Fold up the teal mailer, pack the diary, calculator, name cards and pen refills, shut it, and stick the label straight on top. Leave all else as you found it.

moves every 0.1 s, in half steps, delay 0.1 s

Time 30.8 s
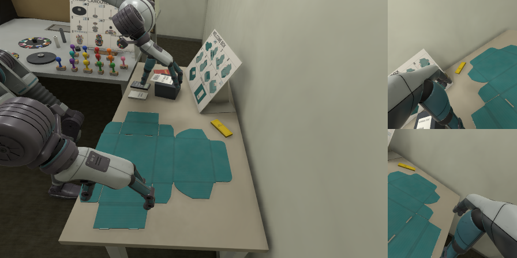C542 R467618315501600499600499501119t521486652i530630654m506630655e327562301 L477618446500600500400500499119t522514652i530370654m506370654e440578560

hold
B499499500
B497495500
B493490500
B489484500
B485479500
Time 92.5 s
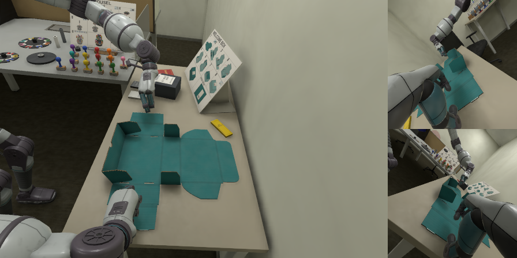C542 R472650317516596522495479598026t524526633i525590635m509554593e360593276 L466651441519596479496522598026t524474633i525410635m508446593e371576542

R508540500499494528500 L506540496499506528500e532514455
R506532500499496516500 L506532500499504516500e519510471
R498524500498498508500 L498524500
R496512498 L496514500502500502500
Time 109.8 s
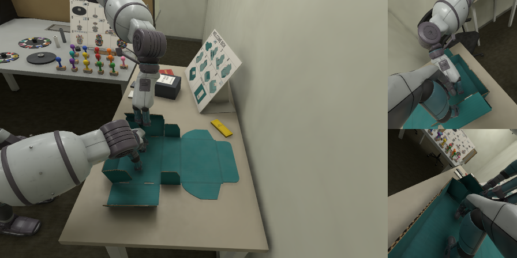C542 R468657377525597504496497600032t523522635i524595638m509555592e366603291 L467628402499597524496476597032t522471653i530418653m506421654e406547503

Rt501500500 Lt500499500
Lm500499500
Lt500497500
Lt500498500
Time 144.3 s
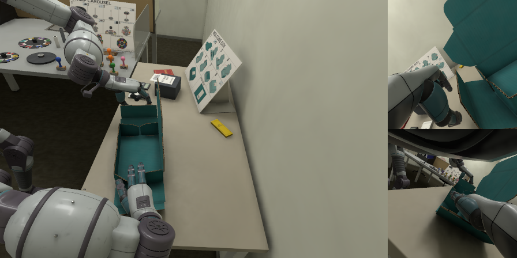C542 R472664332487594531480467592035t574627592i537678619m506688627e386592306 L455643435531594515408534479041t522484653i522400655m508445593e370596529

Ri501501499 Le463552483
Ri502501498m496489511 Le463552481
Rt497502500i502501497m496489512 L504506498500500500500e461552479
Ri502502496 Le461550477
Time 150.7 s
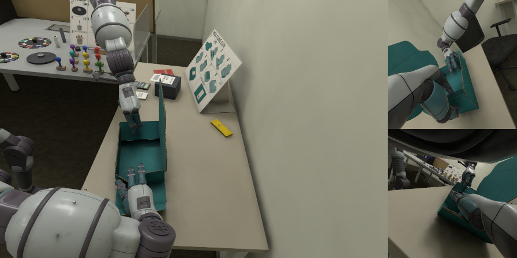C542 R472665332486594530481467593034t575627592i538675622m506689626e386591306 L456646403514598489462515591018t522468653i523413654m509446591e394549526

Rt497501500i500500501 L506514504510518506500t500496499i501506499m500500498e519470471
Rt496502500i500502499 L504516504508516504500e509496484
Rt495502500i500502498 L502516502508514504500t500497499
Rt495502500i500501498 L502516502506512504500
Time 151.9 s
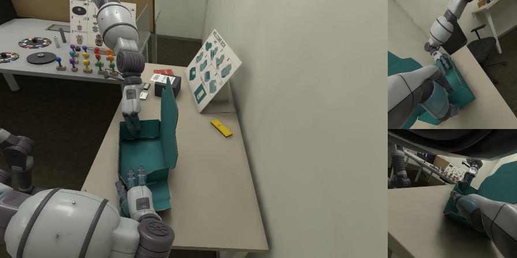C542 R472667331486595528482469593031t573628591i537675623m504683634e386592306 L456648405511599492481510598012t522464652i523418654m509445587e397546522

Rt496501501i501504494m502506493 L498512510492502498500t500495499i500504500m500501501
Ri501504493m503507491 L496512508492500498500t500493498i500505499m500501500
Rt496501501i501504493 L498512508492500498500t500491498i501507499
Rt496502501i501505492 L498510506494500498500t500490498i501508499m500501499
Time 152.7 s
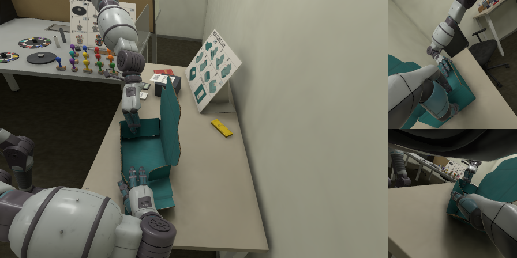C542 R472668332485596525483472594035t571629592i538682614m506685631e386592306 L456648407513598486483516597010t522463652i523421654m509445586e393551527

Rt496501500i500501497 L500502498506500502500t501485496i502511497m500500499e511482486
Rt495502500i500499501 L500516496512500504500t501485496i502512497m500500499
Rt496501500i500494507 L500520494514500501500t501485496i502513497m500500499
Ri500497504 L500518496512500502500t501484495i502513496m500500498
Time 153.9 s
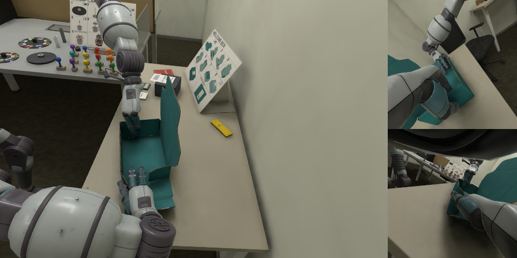C542 R472667332485596526482472594034t572628592i538679617m506685631e386592307 L456649407512599495482507598004t522459652i525425653m509445581e397544522

Rt498501500i500500501
R502500500i500499502 Lt502478492i502518493m500500498
R504478500
R504452500
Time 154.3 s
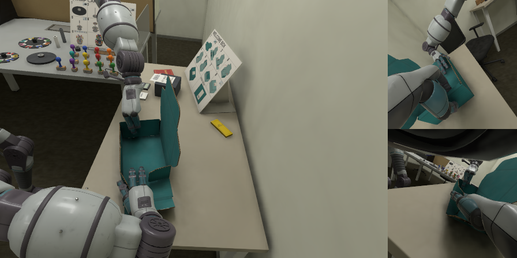C542 R472667332485596526483472594033t573628592i538678619m506685631e386592306 L456649407512599495482507598002t522457651i524425653m509445579e397544522

R506432502
R504430504e487486464
R506432510498500498500
R507436516496500494500t499500500
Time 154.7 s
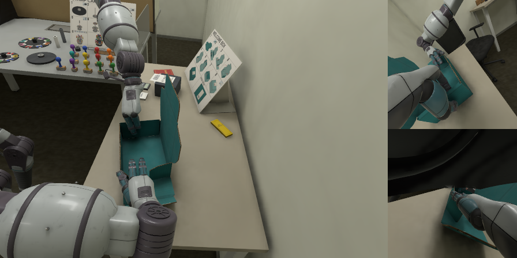C542 R473654332485596525483473595032t571629592i538677620m506685631e383591300 L456649406512599495482507598000t522455650i524425653m509444578e398544521

R509438536489498484500t501500500i500500499
R512440552485498473500
R512440564483496467500
R512444562483498469500
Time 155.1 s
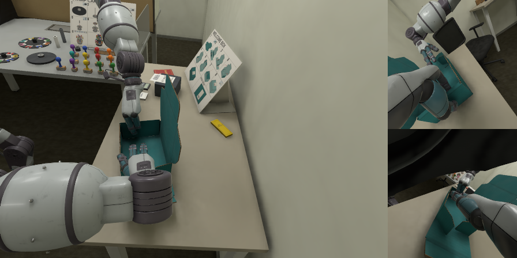C542 R475641340499599516478485596033t572628592i538677619m506685631e378590293 L456649406512599495482507598000t522455650i524425653m509444578e398544521

R510462544489498478500
R505486518 Lt503482494i503518494
Rm500499500
Rm500504495
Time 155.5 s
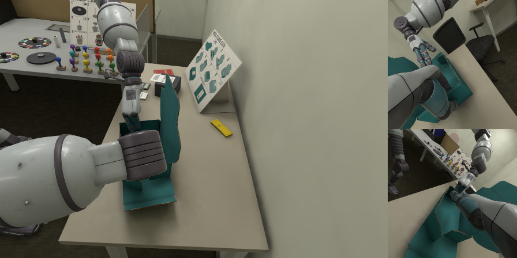C542 R477634347512599508476495597033t573628591i538677619m507685631e376590289 L456649406512599495482507598000t522455650i524425653m509444578e398544521

hold
hold
Rt503498501i499499502m500504495
Rt519483510i495490512m499480515
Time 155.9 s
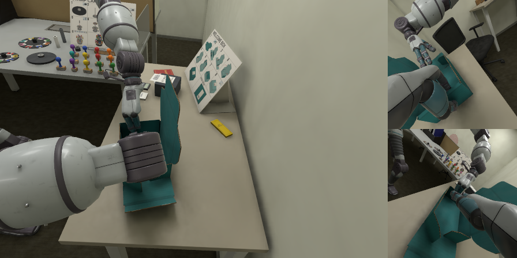C542 R477634347512599509476494597033t573628592i538677619m506686631e376590289 L456649406512599495482507598000t522455650i524425653m509444578e398544521

Rt527450532i489475523m499421524
Rt507416551i488465526m501380490
Rt459394552i490468519m503399444
Rt430409531i494477511m501451441
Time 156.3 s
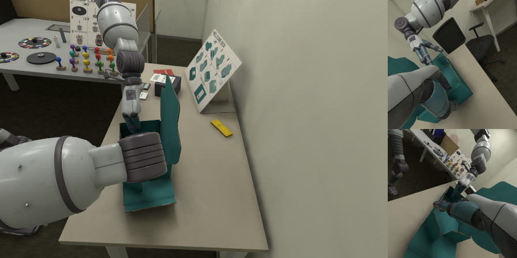C542 R477634347512599509476494597029t594564634i526647645m508579641e376590289 L456649406512599495482507598000t522455651i524425653m509444578e398544521

Rt439444509i497487506m501490469
Rt471473498m501499492
Rt487488496i500497501
Rm500500499 L500514500500496502500
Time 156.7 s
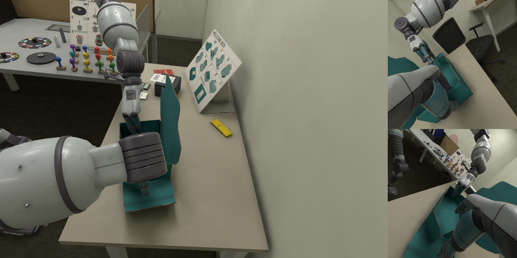C542 R477634347512599509476494597081t527490653i522629653m509554594e376590289 L456649406512599495482507598000t522455651i524425653m509444578e398544521

L500522498500486502500
Rt498499500 L502526496502482500500e517468473
L502530496t502482494i503519493e515480475
L502534496504496502500
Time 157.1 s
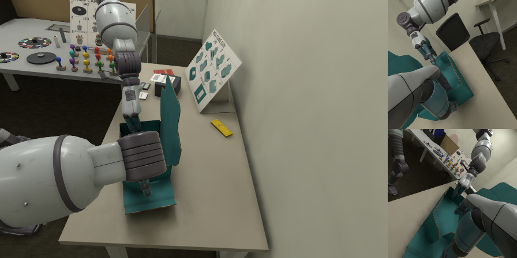C542 R477634347512599509476494597085t522485651i522626654m508555593e376590289 L456649406513599497474506596000t522456651i524427653m509444578e399540519

L500536498504498504500
L500540498
L500544500
L500548500
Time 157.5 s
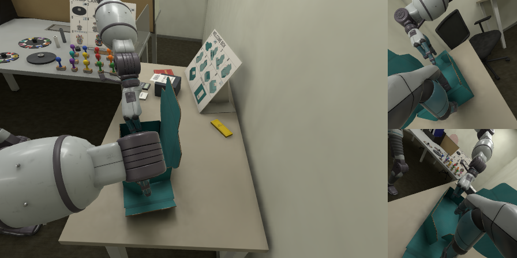C542 R477634347512599509476494597084t521486652i522626654m508555593e376590289 L457650405512599499473504596001t522458651i525431652m509443575e401537516

L500554498500500502500
L500556498i502511495m500500504
hold
Li501507497
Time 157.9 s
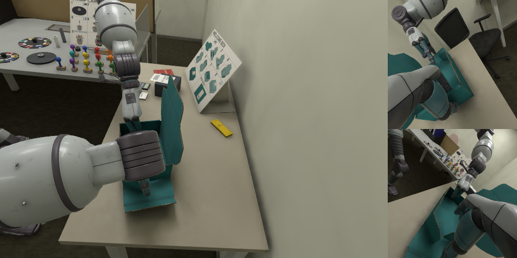C542 R476634347512599509476494597084t521486652i522626654m508555593e376590289 L457651405512599501473503596000t522460652i526436650m509444573e402538515

hold
hold
hold
hold
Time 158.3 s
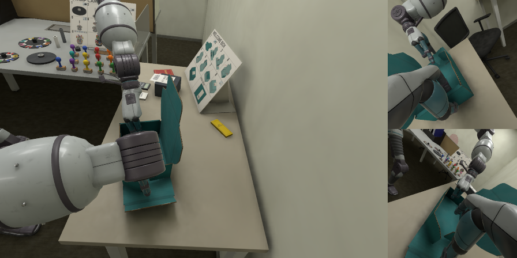C542 R476634347512599509476494597084t521486652i522626654m508555593e376590289 L457651405512599501473502596000t522460652i526436650m509444573e402538514

L498534502494500502500
L498522504
L498522504494500502500
hold
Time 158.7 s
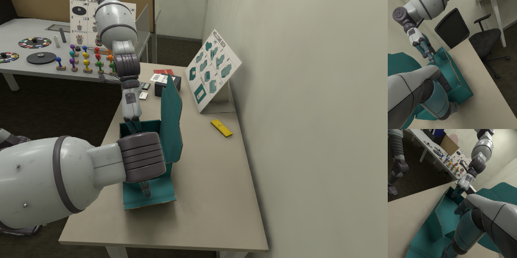C542 R477634347512599509476494597084t521486652i522626654m508555593e376590289 L457651405512599500473503596000t522459652i526435650m509444574e401538516

L498522500
hold
L500522500
hold
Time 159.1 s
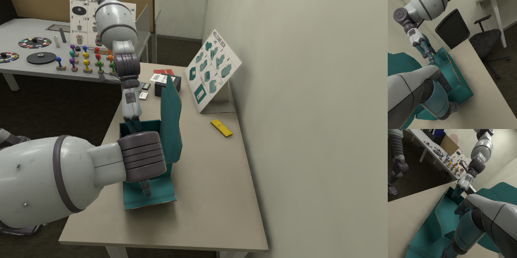C542 R477634347512599509476494597084t521486652i522626654m508555593e376590289 L457651405512599499473504596000t522459652i526435650m509444574e401538516

hold
Lt501484495i501507497m500500503
Lt500494498i500502499m500500502
Lt500501500i500499500m500500501
Lm500500501
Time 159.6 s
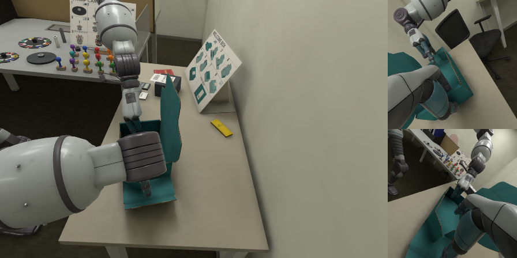C542 R477634347512599509476494597084t521486652i522626654m508555593e376590289 L457651405512599499473504596001t522460652i526434651m509444574e401538516

Li500499500
L498520502t500500499i500498500
Lt500502500i499495501m500500504
Lt500507500i498489502m500501506
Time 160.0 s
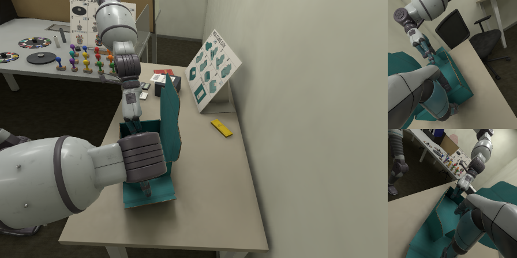C542 R477634347512599509476494597084t521486652i522626654m508555593e376590289 L457652405512599499473505596004t521463652i525433650m509444572e401539516

Lt500508501i498487503m500502513
Lt500506501i498489503m499500517
Lt500502501i499493502m499499524
Li499496501m499498523
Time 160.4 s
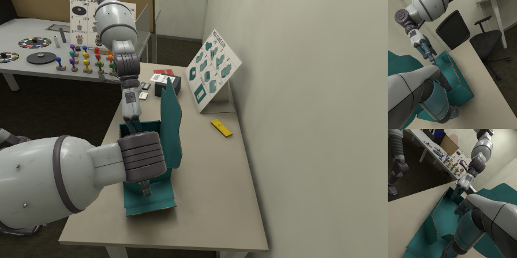C542 R477634347512599509476494597084t521486652i522626654m508555593e376590289 L457650404513599498474505596018t521470653i523418654m509446579e401538516

Lm500496519
Li500498500m500496518
Li500499500m499495518
Lm499495519
